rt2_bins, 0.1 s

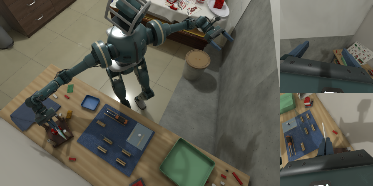R 318 -662 251, 70 15 -70, 22 -98 1, 2. L 441 451 523, 98 16 -13, 16 -99 1, 110. Base. Camera 857 -384 1308, -42 24 -88, 49 87 1

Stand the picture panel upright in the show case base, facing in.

0 113 116 128 127 129 124 255 128 128 128 128 128 128 0 128 128 128
